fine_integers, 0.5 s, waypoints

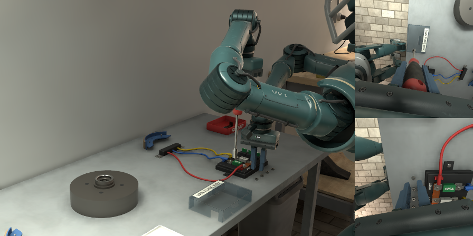R 319 55 48, 0 0 -100, 97 22 0, 16. L 291 244 311, 0 0 -100, 99 -12 0, 34. Base. Camera -339 1278 652, 60 -74 -31, -77 -64 2
31862,5500,4822,19555,24582,-73,1593,29114,24399,31064,-23522,-20769,-29,3361,0,0,0

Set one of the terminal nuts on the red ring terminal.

31799,5407,1384,19476,24669,-104,1593,29105,24395,31114,-23522,-20768,-33,0,-13,-1,-3
